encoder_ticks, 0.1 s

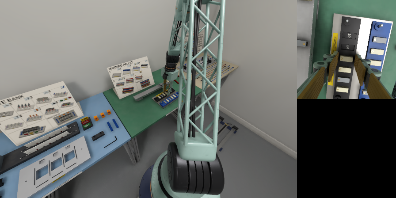R joints 39 38 118 0 25 -131, 551 -421 51, 0 0 -100, -100 -3 0, 45. Torso joints 146. Camera 45 162 717, 56 -41 -71, -59 -81 0
2491,2479,3386,2046,2328,562,45,146

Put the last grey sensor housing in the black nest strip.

2491,2474,3386,2046,2332,562,45,146
